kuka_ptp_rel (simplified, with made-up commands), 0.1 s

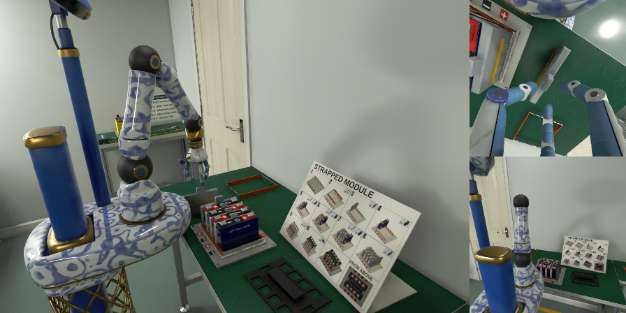R joints -10 10 22 136 -7 36 -50, 322 153 153, 0 -1 -100, 4 100 -1, 41, tips 0 -28 147, 25 14 147, -25 14 147. Torso joints 581. Base. Camera -28 -965 665, 40 85 -34, 90 -44 -6

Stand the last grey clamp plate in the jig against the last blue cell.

PTP_REL {A1 -0.33, A2 0.64, A3 -0.12, A4 0.24, A5 -0.51, A6 -0.80, A7 0.65}
GRIP(41.5)
